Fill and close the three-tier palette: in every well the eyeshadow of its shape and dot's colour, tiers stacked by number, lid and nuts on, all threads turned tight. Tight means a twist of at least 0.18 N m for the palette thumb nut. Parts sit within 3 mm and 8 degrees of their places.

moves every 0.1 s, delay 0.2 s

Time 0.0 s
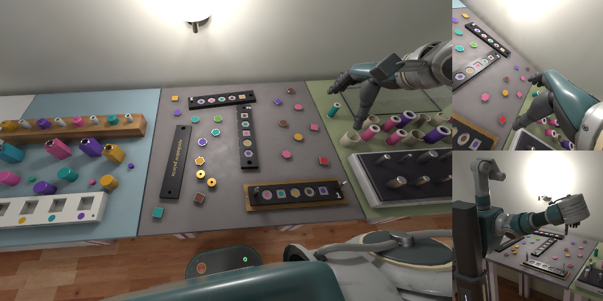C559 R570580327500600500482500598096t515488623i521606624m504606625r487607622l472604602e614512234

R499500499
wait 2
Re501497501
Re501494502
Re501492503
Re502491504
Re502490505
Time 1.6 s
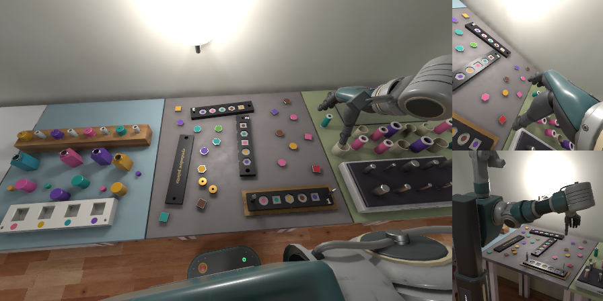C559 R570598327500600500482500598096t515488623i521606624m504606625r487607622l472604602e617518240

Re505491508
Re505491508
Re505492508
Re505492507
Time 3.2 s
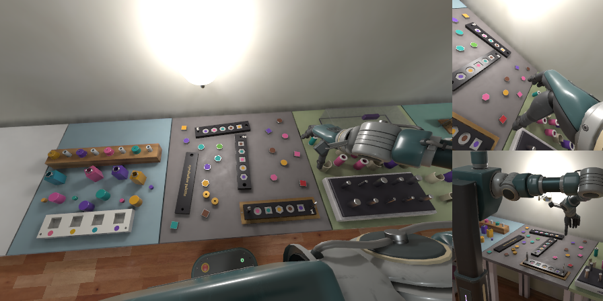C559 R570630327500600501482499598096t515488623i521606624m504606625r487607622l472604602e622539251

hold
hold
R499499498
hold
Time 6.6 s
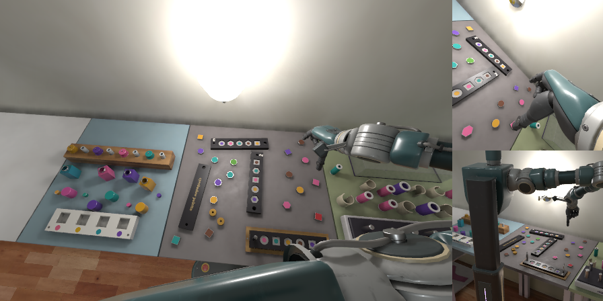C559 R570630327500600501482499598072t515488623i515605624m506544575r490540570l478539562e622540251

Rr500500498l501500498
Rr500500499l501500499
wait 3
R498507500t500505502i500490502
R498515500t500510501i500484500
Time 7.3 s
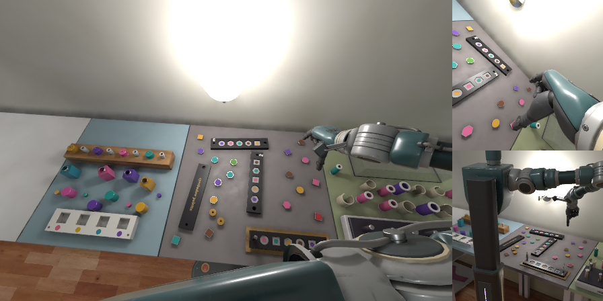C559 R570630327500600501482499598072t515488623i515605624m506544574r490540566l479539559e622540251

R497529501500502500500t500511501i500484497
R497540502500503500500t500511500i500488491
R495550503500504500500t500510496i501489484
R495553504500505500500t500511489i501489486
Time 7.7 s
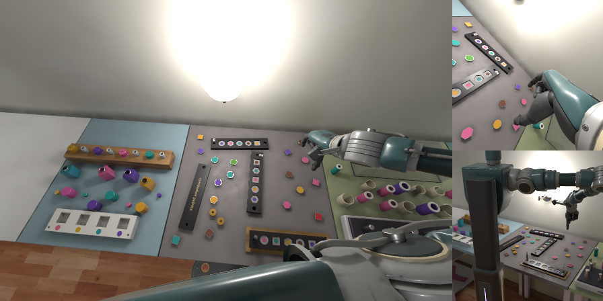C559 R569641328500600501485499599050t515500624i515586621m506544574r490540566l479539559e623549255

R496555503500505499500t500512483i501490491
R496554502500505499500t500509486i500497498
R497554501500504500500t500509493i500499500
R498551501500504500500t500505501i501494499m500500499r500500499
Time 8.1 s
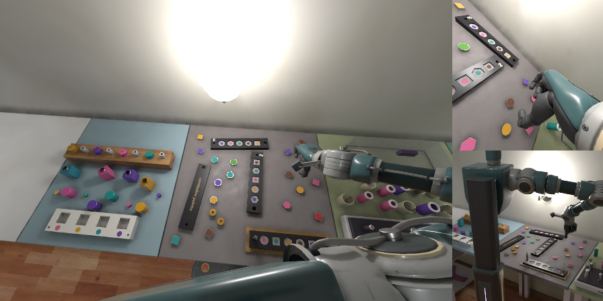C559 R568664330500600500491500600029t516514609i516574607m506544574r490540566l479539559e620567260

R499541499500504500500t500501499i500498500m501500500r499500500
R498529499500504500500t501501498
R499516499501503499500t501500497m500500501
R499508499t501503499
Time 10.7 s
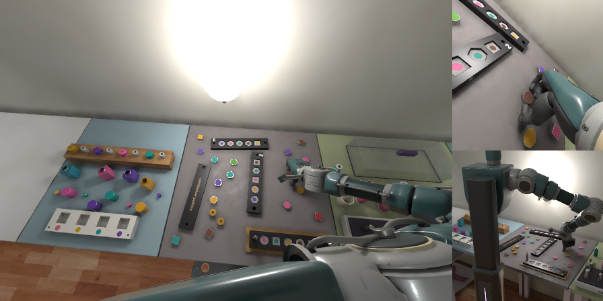C559 R567686331500600500498500600022t517521607i517573608m506544574r490540566l479539560e614585262

R499505499
R499506499
R500506499
R499499499
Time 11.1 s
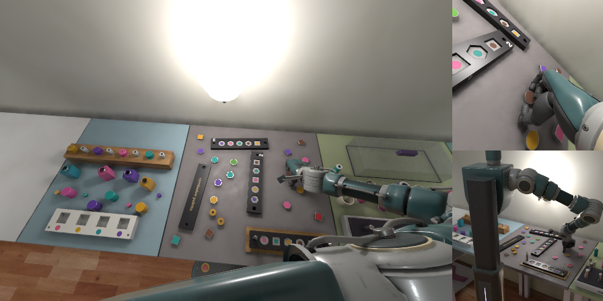C559 R567688331500600500498500600022t517521607i517572607m506544574r490540566l479539560e613587262

hold
hold
hold
hold
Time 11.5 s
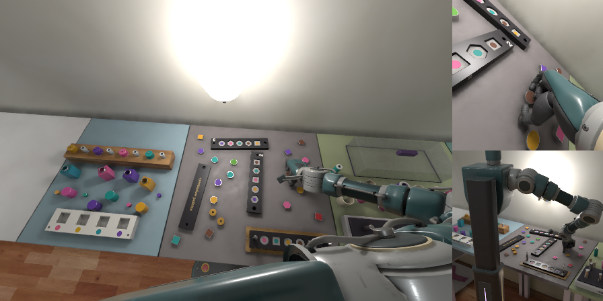C559 R567688332500600500498500600022t517521606i517573608m506544574r490540566l479539560e613587262

hold
R500498498
R500497498
hold
Rt500503500i500497500
R500500499500499500500t501509500i501492500
Rt501510500i501493500
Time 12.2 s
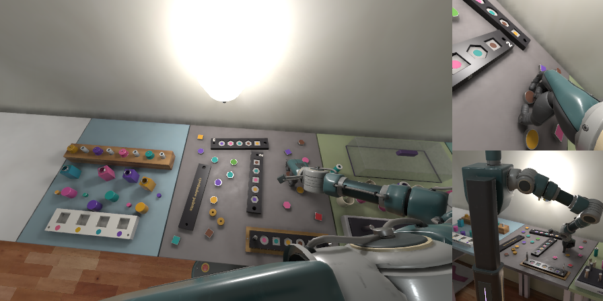C559 R567688331500600500498500600022t517521606i517573608m506544574r490540566l479539560e613586262

R500499499500499500500t500502499i500498499m500500499r500500499l500500499
Rt500502498i501497498m500500497r500500497l500500497
Rt500503498i501495497l501500497
Ri501496498m500500497r500500497
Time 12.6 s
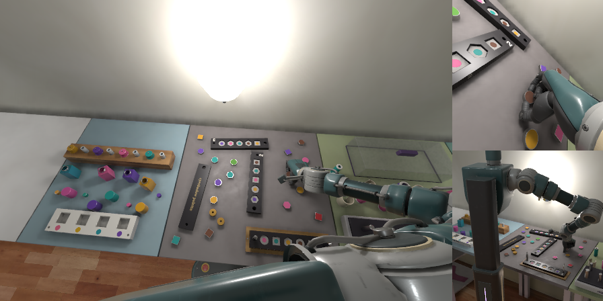C559 R568688331500600500497500600014t517527607i517568608m506544574r490540566l479539559e614586262

Rt501506499i501494499m500500497r500500497l501501497
Rm500500497
R499498499m500500497r500500497
R499492499t500506498m500500497r500500497l500500498
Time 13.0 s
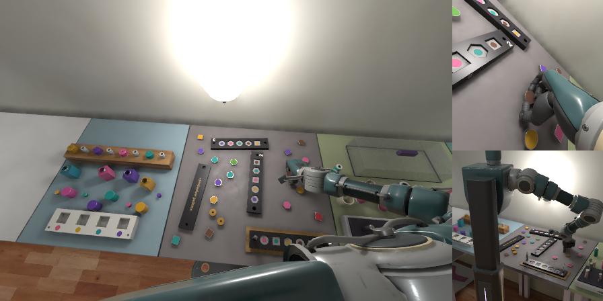C559 R568688331500600500497500600013t517527606i518567607m506544570r490540562l479540556e614586262

R499484498m500500497l500500498
R499473489m500500497r500501497l500500498
R499467477500501500500
R498474460500502500500i501493497m500501497l500501499
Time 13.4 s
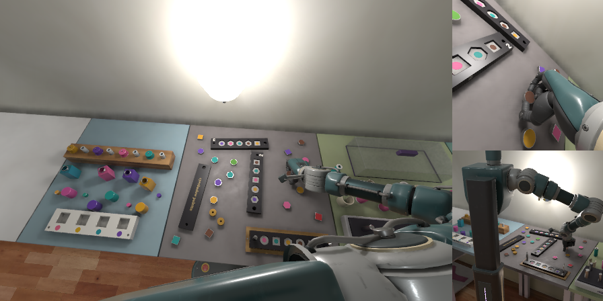C559 R567683331500600500497500600013t517527606i518567608m506544566r491540559l479540553e616581261

R497485449500503500500
R497495442500503500500r499501499l500501499
R498498441500502500500
R497500441500502500500
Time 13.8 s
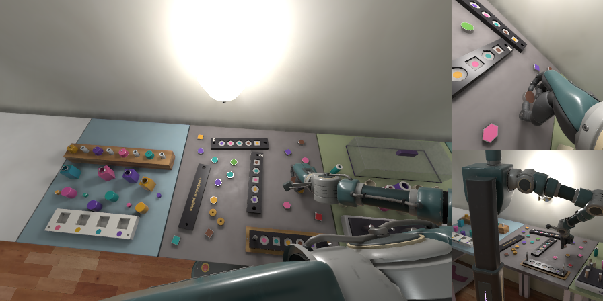C559 R567674314500600500500500600014t517527606i518567608m507545563r491541557l479541552e620571256

R497500442500503500500r500502499
R497500442500503500500
R497500442500502500500
R497501443500502500500
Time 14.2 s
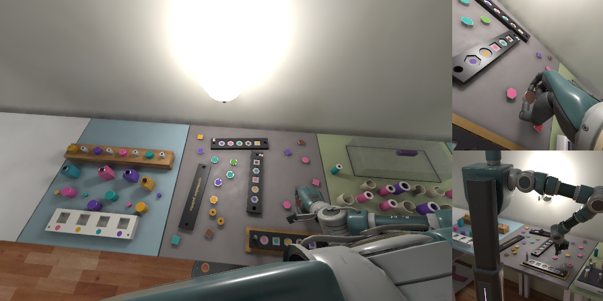C559 R566674293500600501503499600014t517527606i518567608m507545563r490542556l478541551e622568253

R497504446500502500500
R497510458500502500500
R498515473
R499514488499501500500e497512498
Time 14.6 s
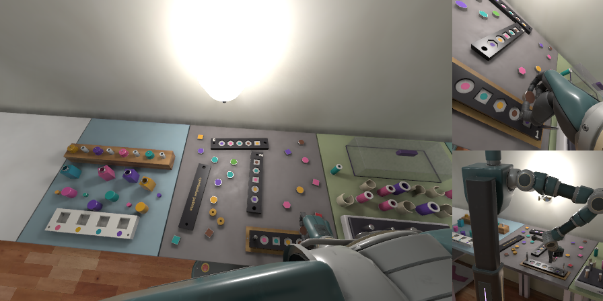C559 R565676268500600501507499600014t517527606i518567608m507545563r490543556l478541551e622571248

R499509497
hold
hold
hold
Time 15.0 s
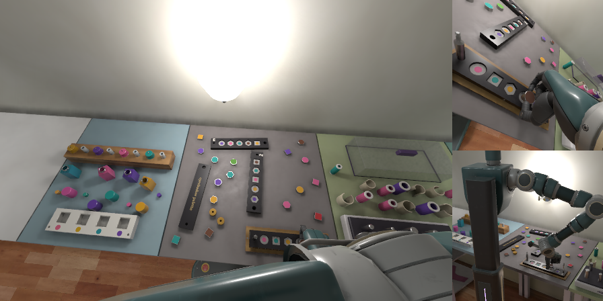C559 R565680264499600501508499600014t517527606i518567608m507545563r490543556l478541551e621574247

hold
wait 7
R499502502
R499505504
R499507503
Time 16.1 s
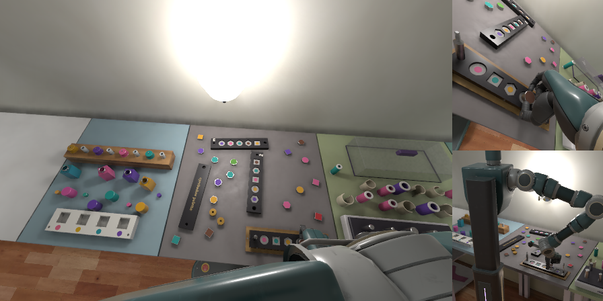C559 R565681264500600500508500600014t517527606i518567608m507545563r490543556l478541551e621575248

R499507501t501505499i501495498
R499506500t500502499i500498499
R499505500t500499500i500501500
R499503500t500498500
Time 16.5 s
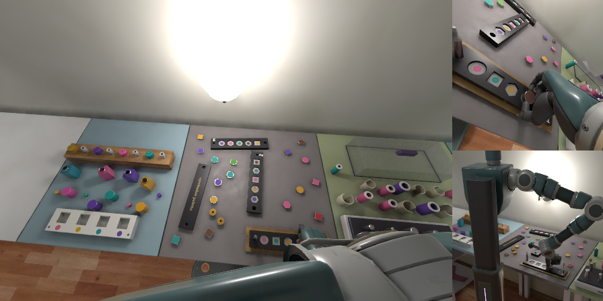C559 R565684265499600500508500600014t517527607i518567608m507545563r490543556l478541551e620577247

Rt500498500i500502500
Rt500497500i500503500
Rt499496500i499505500
Ri499505500
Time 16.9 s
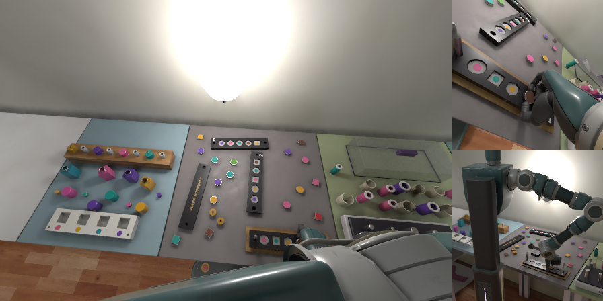C559 R565684265500600501508500600017t517525606i518569608m507545563r490543556l478541551e620577247

hold
hold
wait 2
R499493500
R498486503
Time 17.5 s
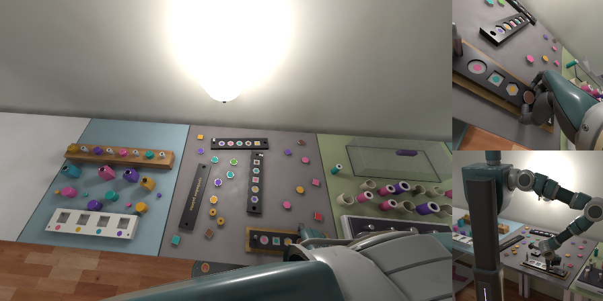C559 R565684265499600500508500600023t516521607i517574608m507545563r490543556l478541551e620577247

R496482517500499499500i500499500m500499504r500499502l500499502
R494483533501497499500m500498507r500498506l500498505
R491488546501497500500m500498508r500498504l500499504
R490495552500496500500i500499500m500500506r500497504
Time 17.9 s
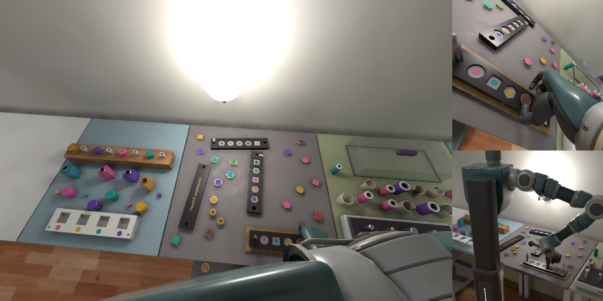C559 R564679269500600501507499600022t516521607i517574608m507544565r490543557l478541552e621573250

R489501554500496500500m500501505r500498504l501500502
R490505551500497500500
R492510538501497500500l500500502
R495513523501497500500r500500502l500500502
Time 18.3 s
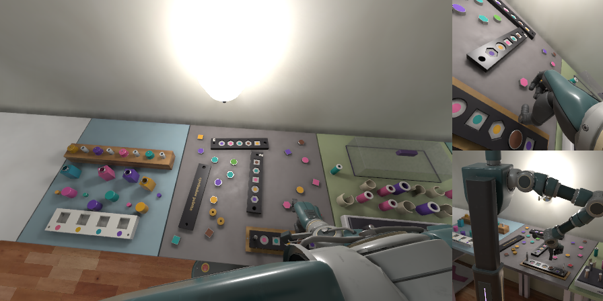C559 R561677290500600501502499600022t516521607i517572608m507543573r490539563l478540556e620575253

R498512509
R499507502r500501501
Rr500501501l500500501
hold
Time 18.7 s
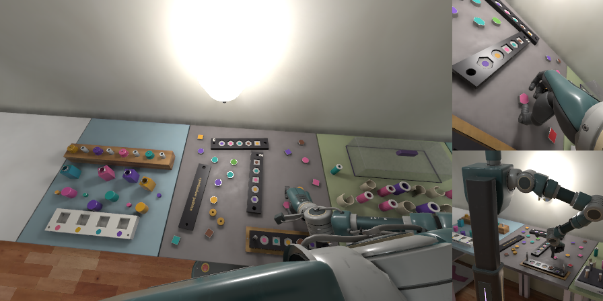C559 R559682298500600501499499600022t516521607i517572608m507544574r490539565l478540558e618579254

hold
R499500500500499500500
hold
hold
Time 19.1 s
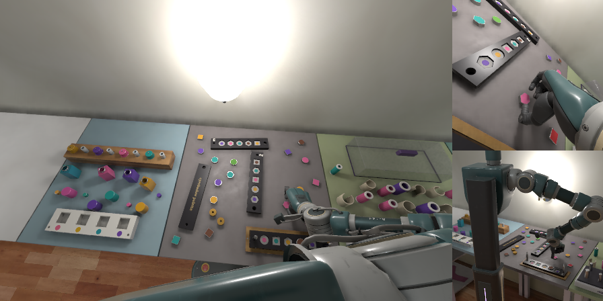C559 R559682298500600501498499600022t516521607i517572608m507544574r490540566l478540559e618580254

hold
R500502499
R500505500
R500509500500501500500
R499512500t500503500i500497500
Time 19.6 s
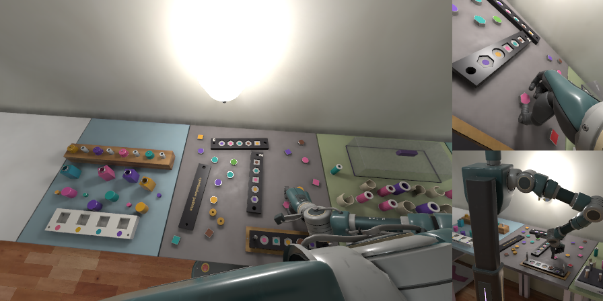C559 R559683299500600501498499600022t516521607i517572608m507544574r490540566l478540559e618580254

R499511499t501508500i501492500
R499507499t501508500i501495500
R499503499t500502499i500498499m500500499r500500499l501500499
Rt500503498i500497498m500500497r500500497l501500498
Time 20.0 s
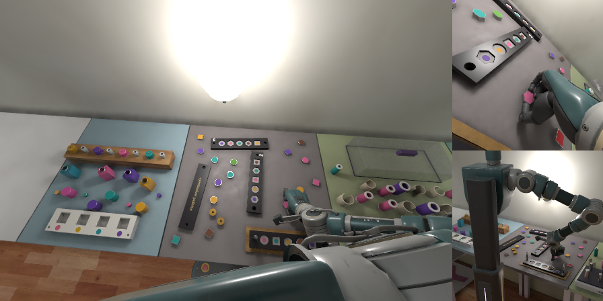C559 R559687299500600501499499600015t517526607i517568608m507544574r490540566l478540559e617583253

Ri501495497
Rt501504499m500500497r500500497l501500497
Rt501505499i501494499m500500497r500500497
Rm500500497r500500497l500500498
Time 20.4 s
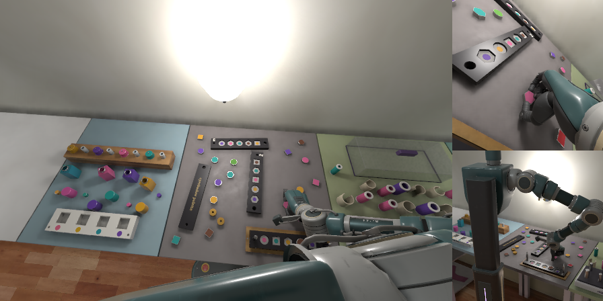C559 R559688299500600501499499600013t517527606i517567607m507544571r490540563l479540557e617584253

R499499500t501506499m500500497r500500497l500500498
R499492500i501494498m500500497r500500497l500500498
R498484501m500500497l500501498
R494473508500499500500t500506498m500500497r500501497l500501498
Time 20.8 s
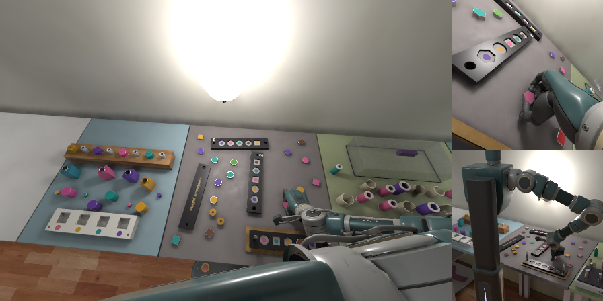C559 R559687299500600501499499600013t517527606i518566608m507544567r491540560l479540554e617583253

R487467517500497500500
R477473530500494500500m500501498l500501498
R469485539500492500500m500501498r499501499e492512517
R464494545500491500500
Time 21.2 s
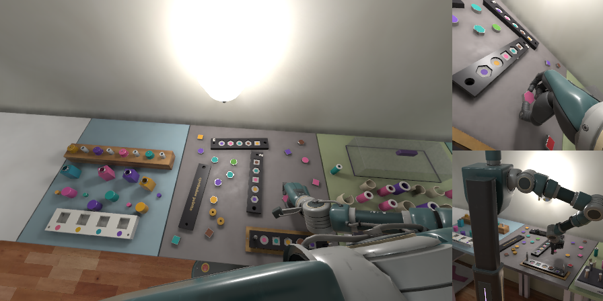C559 R555676305500600501495499600013t517527607i518566608m507544564r491541557l479541552e618579256

R464498546500491500500
R465500546500491500500r500502499
R465499546501490500500
R465499545501490500500
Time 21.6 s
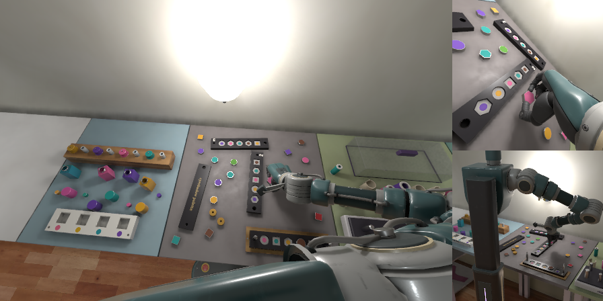C559 R540674324500600500482500598013t517527607i518566608m507545563r490542556l478542551e611589265

R465499544501490500500e474516532
R465500544500490500500e472512534
R465499545500490500500e470510535
R465499545501491500500e468508534
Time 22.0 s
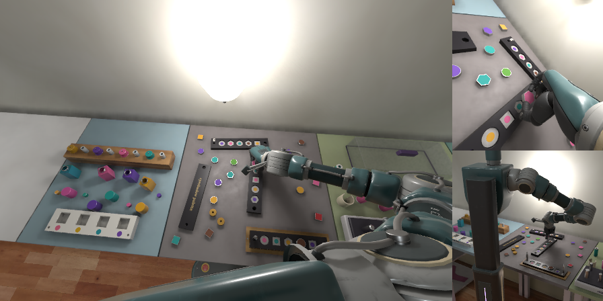C559 R528674340500600501470499595013t517527607i518566608m507545563r490543556l478542551e603596274

R465499545501491500500
R466501544501491500500
R468504541501492500500
R475509531501494500500
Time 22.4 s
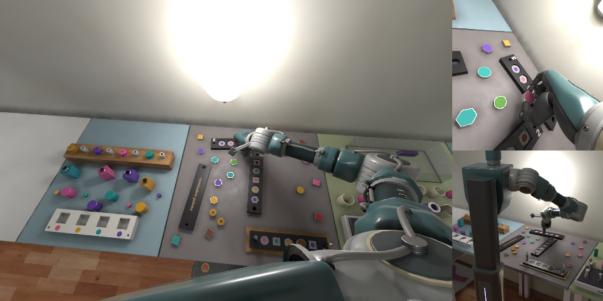C559 R512674361500600500456499590013t517527607i518566608m507545563r490543556l478542551e586599292

R484513519500496500500
R493512508500498500500
R498507502
hold
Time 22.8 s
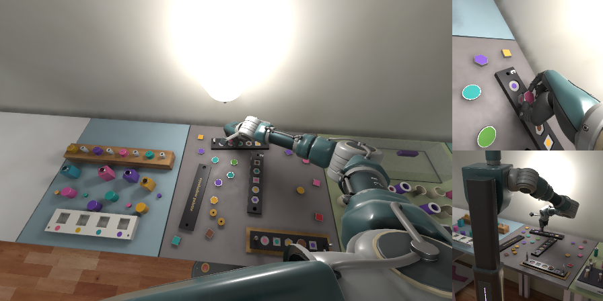C559 R505678371500600500450500587013t517527607i518566608m507545563r490543556l478542551e577600298

R500501498
hold
hold
hold
hold
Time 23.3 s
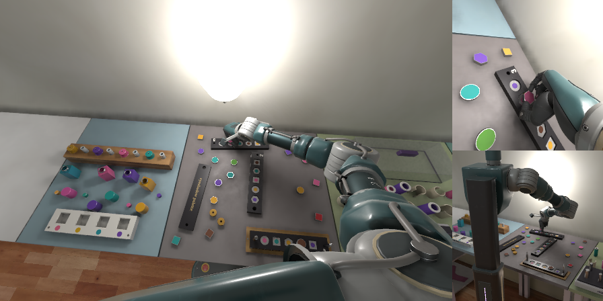C559 R505680371500600501450499586013t517527607i518566608m507545563r490543556l478542551e575601298

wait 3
R499499498
hold
R500499498
hold
hold
R499501498
R499504498
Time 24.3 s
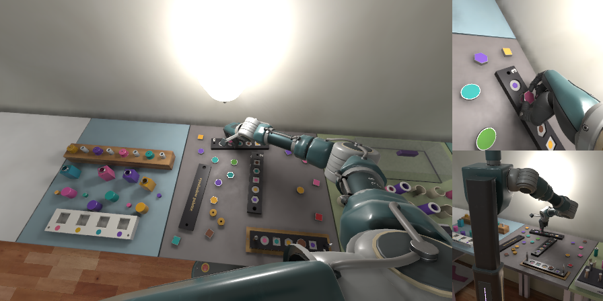C559 R505680371500600501450499586013t517527607i518566608m507545563r490543556l478542551e575601298

R499506498
R500506499t500505498i501496498
R500505499t500502499i500498499
R499503499t500499500i500501500
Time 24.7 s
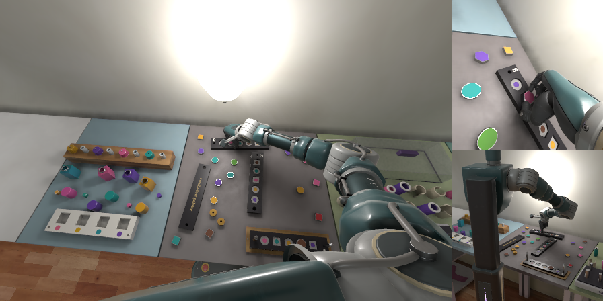C559 R505682371500600501450499586013t517527607i518566608m507545563r490543556l478542551e574602298

Rt500498500i500501500
R499500498t500497500i500502500
Rt500497500i500502500
Rt499496500i499505500m500499502r500499501l500499501
